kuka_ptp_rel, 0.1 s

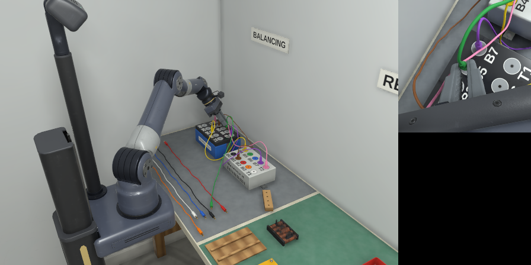R joints -39 65 44 -36 72 98, 632 306 144, 39 -41 -82, -73 -69 0, 11. Torso joints 550. Base. Camera -210 -995 966, 41 77 -49, 87 -49 -4

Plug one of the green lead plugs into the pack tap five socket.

PTP_REL {A1 0.01, A2 0.31, A3 -0.02, A4 -0.06, A5 -0.24, A6 0.17}
GRIP(0.1)
